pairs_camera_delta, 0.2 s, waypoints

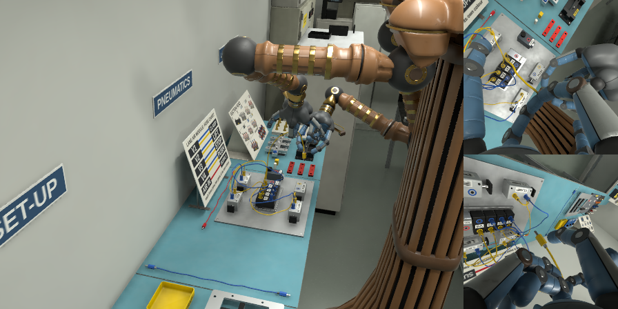R 323 -26 1838, -47 85 -26, -46 -48 -75, 0, tips 0 30 136, 30 0 179, 0 -22 89, -30 0 179. L 266 -95 1792, 12 57 82, 37 -79 50, 0, tips 0 8 163, 115 0 177, 0 -7 162, -116 0 177. Base. Camera 1071, 2 -90 -44

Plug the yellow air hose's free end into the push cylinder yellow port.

R: position x=-13 y=+14 z=-10 rotation rx=+0.1 ry=+0.5 rz=-0.8 thumb thumb_x=+0 thumb_y=+11 thumb_z=-27 index index_x=+0 index_y=+0 index_z=+0 middle middle_x=+0 middle_y=+0 middle_z=+12 ring ring_x=+0 ring_y=+1 ring_z=+0 | L: position x=+0 y=+0 z=+0 thumb thumb_x=+0 thumb_y=-20 thumb_z=-20 index index_x=+0 index_y=+0 index_z=-1 middle middle_x=+0 middle_y=+28 middle_z=-29 ring ring_x=+0 ring_y=+0 ring_z=+0 | base forward=+0 left=+0 turn_left=+0.0
